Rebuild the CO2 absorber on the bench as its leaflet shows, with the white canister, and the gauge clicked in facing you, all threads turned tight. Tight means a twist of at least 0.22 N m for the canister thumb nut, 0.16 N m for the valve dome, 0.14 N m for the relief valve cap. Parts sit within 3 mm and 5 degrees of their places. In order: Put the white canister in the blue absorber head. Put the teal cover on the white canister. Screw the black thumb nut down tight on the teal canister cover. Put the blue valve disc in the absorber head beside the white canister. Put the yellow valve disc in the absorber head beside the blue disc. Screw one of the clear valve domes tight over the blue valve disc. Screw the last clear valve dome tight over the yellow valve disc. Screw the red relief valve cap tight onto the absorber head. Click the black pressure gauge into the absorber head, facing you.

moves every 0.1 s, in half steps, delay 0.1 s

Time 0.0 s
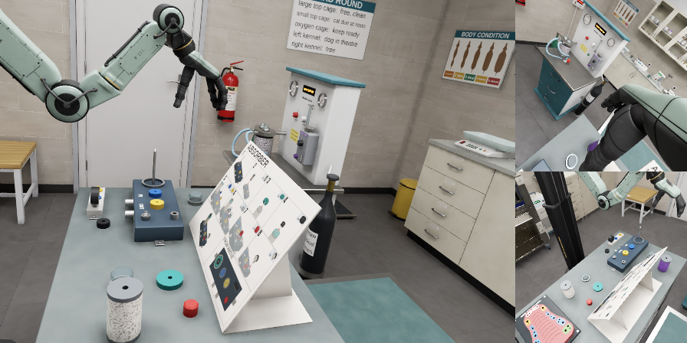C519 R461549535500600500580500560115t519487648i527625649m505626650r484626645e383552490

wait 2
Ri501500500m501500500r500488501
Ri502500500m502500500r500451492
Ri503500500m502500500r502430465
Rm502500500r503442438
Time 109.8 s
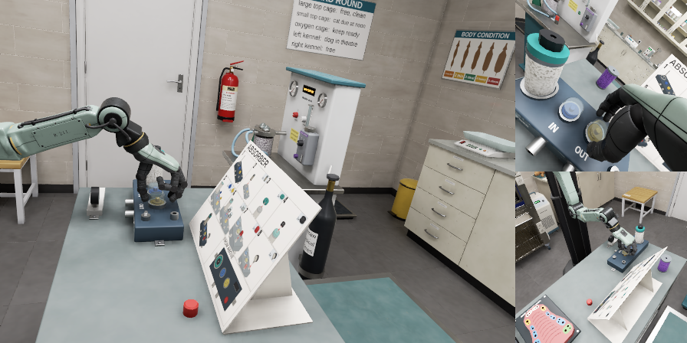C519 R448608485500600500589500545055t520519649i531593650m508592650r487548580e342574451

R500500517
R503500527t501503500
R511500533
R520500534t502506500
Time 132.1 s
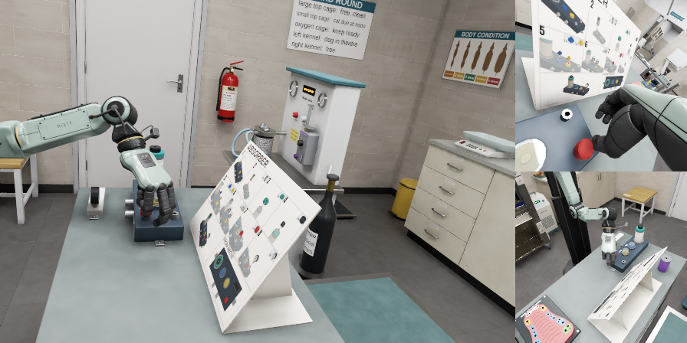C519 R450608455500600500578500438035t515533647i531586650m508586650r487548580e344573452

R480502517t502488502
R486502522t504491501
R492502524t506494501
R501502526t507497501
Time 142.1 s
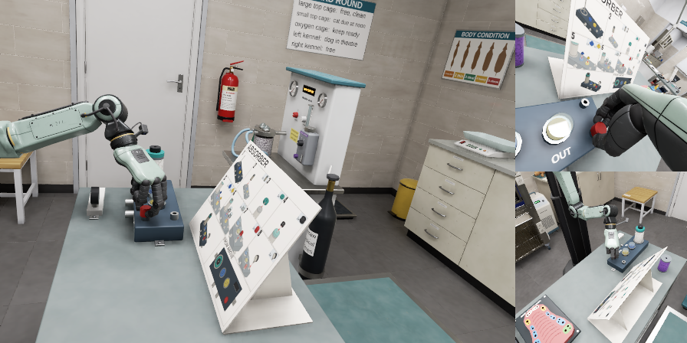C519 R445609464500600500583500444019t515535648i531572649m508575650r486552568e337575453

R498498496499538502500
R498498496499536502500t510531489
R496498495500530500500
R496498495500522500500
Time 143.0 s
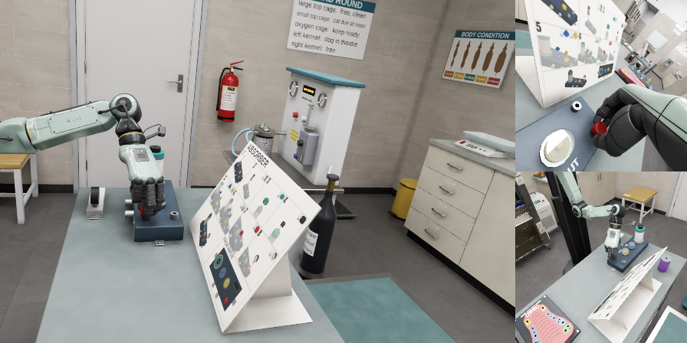C519 R445609464500600500560500420019t514536648i531571649m508575650r486552568e344572457

R498498496502518501500t515533488i497486495m499482492
R498498496499526502500
R498498496499530502500
R498498496500530500500t517532488i496488495
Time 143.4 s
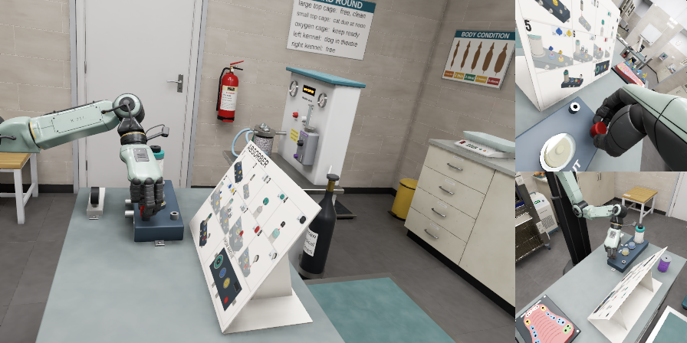C519 R445609464500600500552500415018t513536648i532570649m509576650r486552568e347571458

R496498495500526500500t519531489i496490496m498482492
R495498496500520503500t521530490
Rt523530490m498482492
Rt524529490
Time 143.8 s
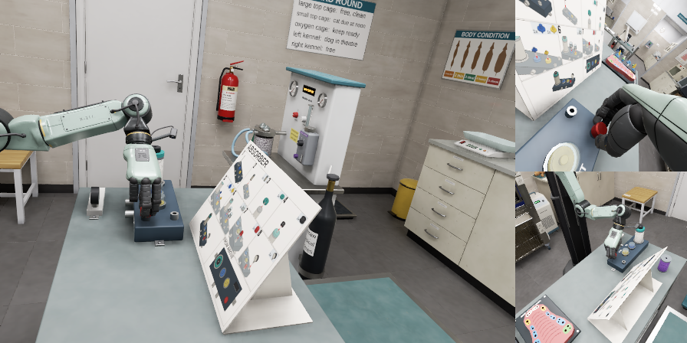C519 R445609464500600500537500407018t510536647i531570649m508576650r486552568e351569460

Rt523529490m499483492
R494498495t521530489
Rt505519494i498494498m500488495
R491498496499504502500t491494502i501500500m500498499
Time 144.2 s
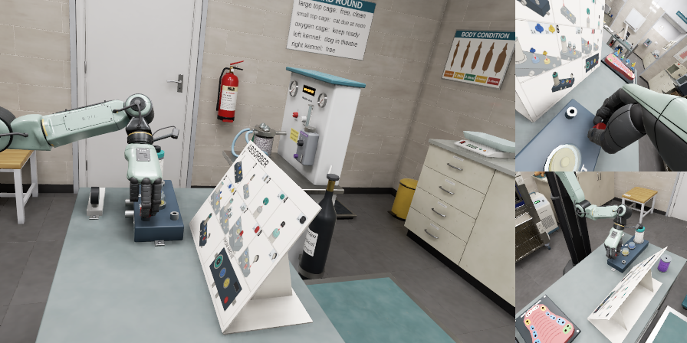C519 R446609464500600500537500407008t533545646i530568649m507576650r486552568e351569460

Rt487484505i501503501m500502501
Rt488485504i501504501m500503501
hold
Rt489497500i500502500m500502500
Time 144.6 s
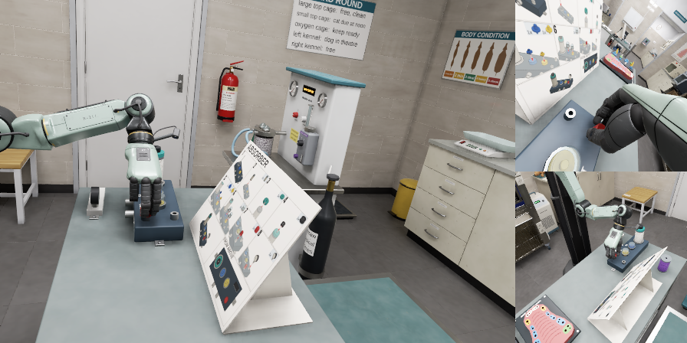C519 R445608464500600500535500406019t529536648i531570649m508577650r486552568e352569460

Rt490496499i500503500m500504500
Rt492494499i500510500m500507500r500498504
Rt496491500i500515500m500508500r500499506
Rt501495500i499511500r500499506
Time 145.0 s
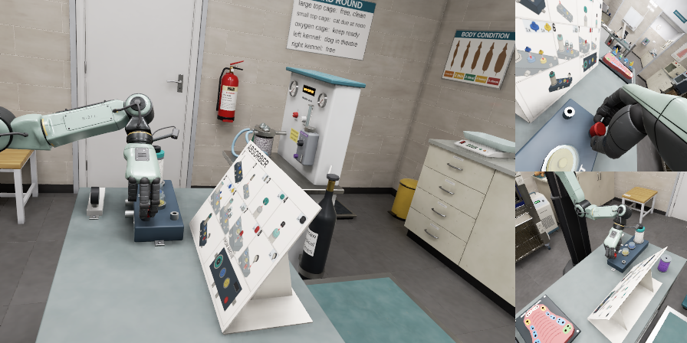C519 R445609464500600500535500406031t516529648i531576650m508581651r486551569e351569460

Rt503499500i499504500m501502499r501499506
Rt503502500r501499505
Rr500499504
Rt501501500r500499503
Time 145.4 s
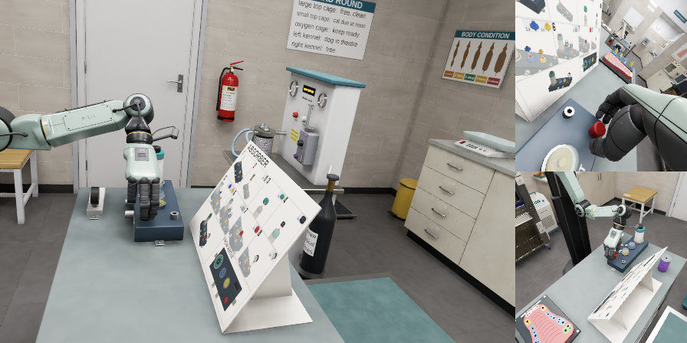C519 R444609464500600500535500406042t518525648i530586650m508586650r487549577e351569460

R499494502
R499482502
R500468500
R500454500
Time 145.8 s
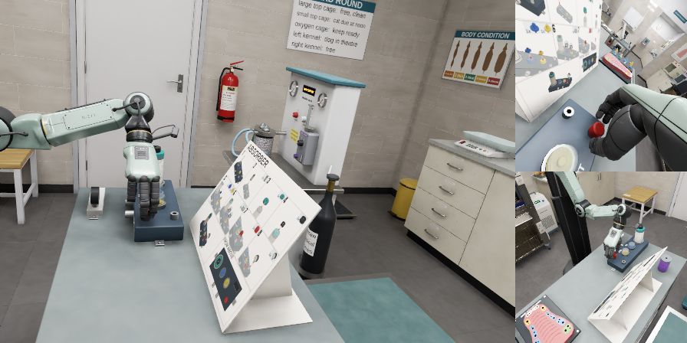C519 R444607464500600500535500406041t519526648i530586650m509586650r487548580e352569461

R497448500500496500500
R489462505500488500500
R479480509500478500500
R467492518500466500500
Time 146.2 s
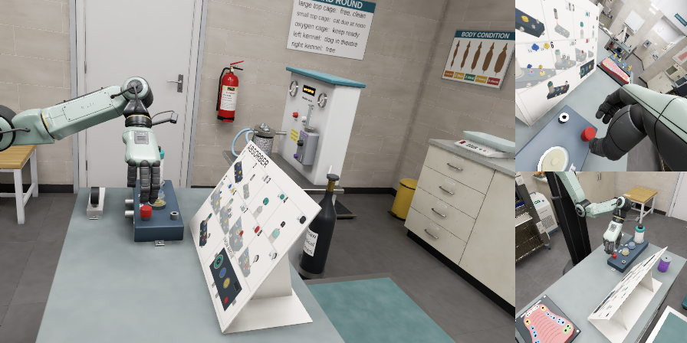C519 R443597464500600500539500408041t519526648i530586650m509586650r487548580e352569461

R456498523500454500500
R448500527500446500500
R443498528502442501500
R442498529502438501500
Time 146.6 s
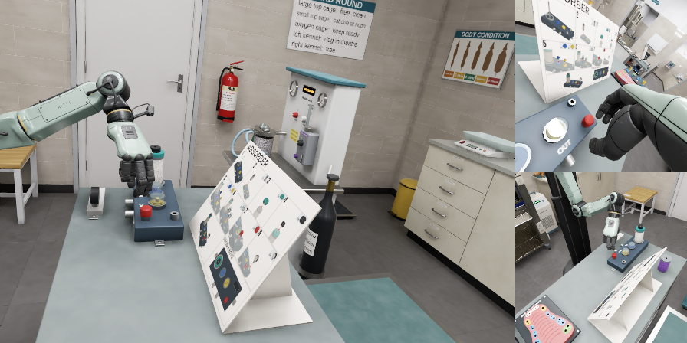C519 R433596470500600500571500429041t519526648i530586650m509586650r487548580e335575455

R442500529500438500500
R442500529500438500500
R442500529502438501500
R443500528502438501500
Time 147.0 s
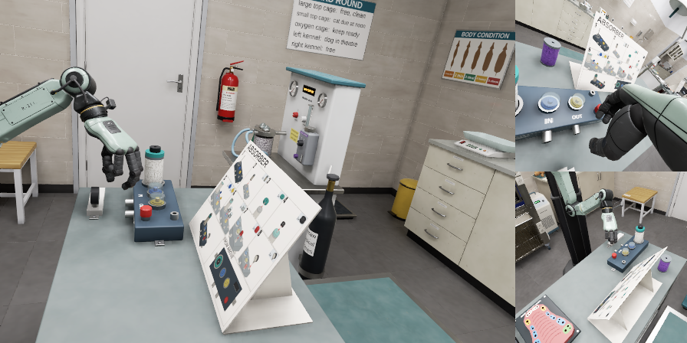C519 R421596475500600499593500464041t519526648i530586650m509586650r487548580e322578450

R444500529502440501500
R448500527502444501500
R453504523502450501500
R461510519502460501500
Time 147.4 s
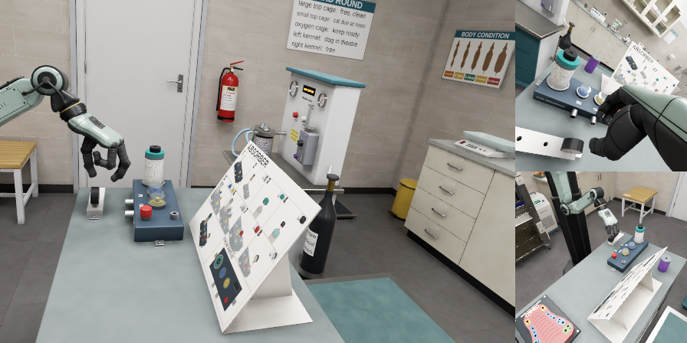C519 R409595482500600499600500510041t519526648i530586650m509586650r487548580e310579444

R473518513502472501500
R487526508502486501500
R495526504502494501500
R500516500
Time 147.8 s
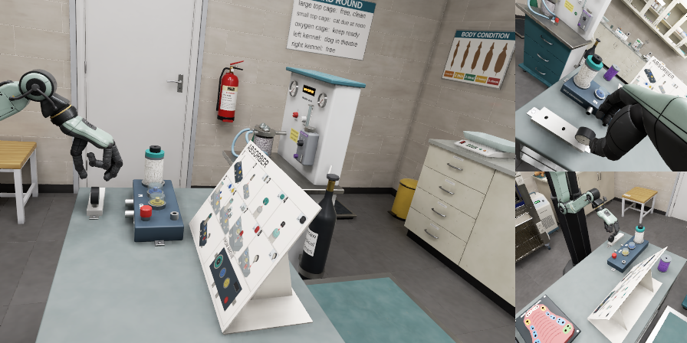C519 R403599485500600499595500532041t519526648i530586650m509586650r487548580e304579442

hold
R500500500
hold
R500504500t501501500i500499500m500498500
R500516500t501504500
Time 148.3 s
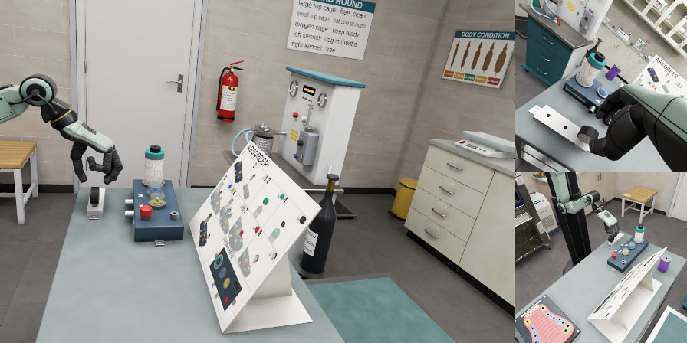C519 R403601485500600500595500532041t519526648i530586650m509586650r487548580e303579441

R500530500t500499500i500501500m499500500
R500542500t500499500i500501500m499500500
R498548499t501512498i500494499m500494498r500500498
R497540500t500501500i500499500m500499500r500501500
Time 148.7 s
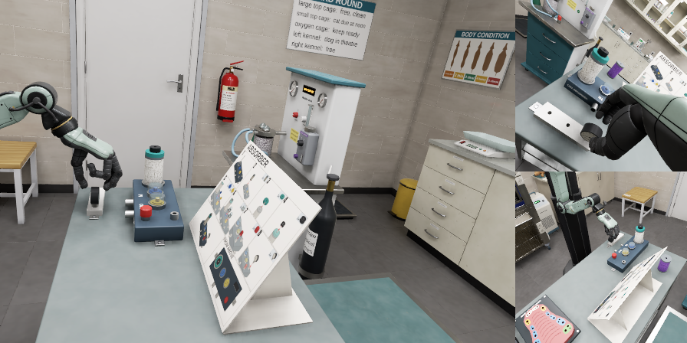C519 R403607485500600500595500532040t519527648i530586650m508585650r487548580e301578441

R500526500t500504500i500498500m500498500
R500512500t499495501i500502501m500503501r500500501
hold
hold
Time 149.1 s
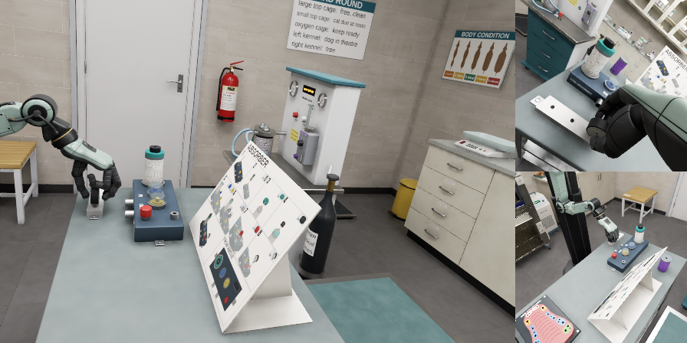C519 R403613485500600500595500532033t520531648i530584650m508583649r487549580e299578440

Rt500500501i500499500
Rt500504500i500496500m500496500
Rt500508500i500492500m500493500
Rt500506500i500490500m500490500
Rt500504500i500494500m500496500
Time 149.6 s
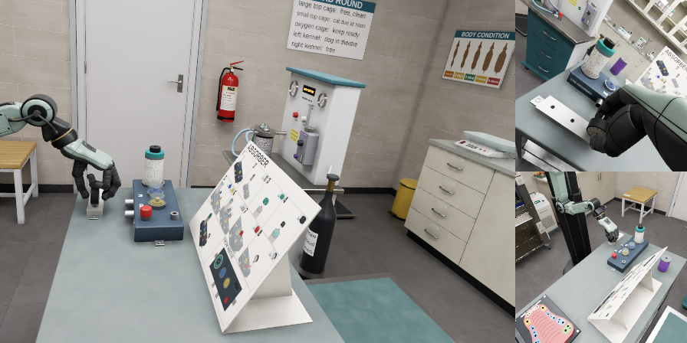C519 R403613485500600500595500532029t519533649i531580650m508581650r487549580e298578440

Rt500504500i500495500m500496500
Rt500504500m500496500
Rt501511497i499494498m500495498r500500499
Rt503528489i498486494m499488494r500500497
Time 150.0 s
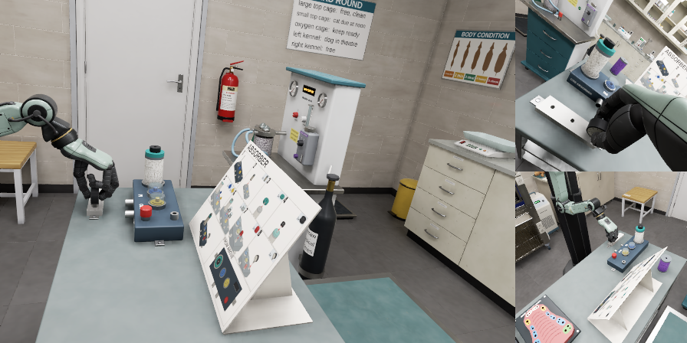C519 R403613485500600500595500532018t519537649i531574650m508574650r487548580e298578440

R500492500t505538483i497481492m499484492r500500496
R500480500t504532487i498483494m499486494
R503470500i497482494m499485493r500500497
R506466499t503530488i497483494m499485494r500500497
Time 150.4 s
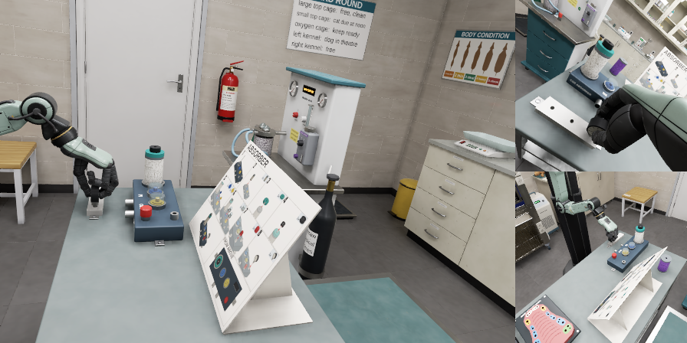C519 R403610485500600500595500532014t520540648i531573650m508573649r487549576e300578440

R522466494t503527489i497484494m500487494r500500497
R545470489t503524491i498486495m500489495r500501497
R575470483t502521493i498487496m500490496r500501497
R599462476t502519493i499489496m499491496r500501497
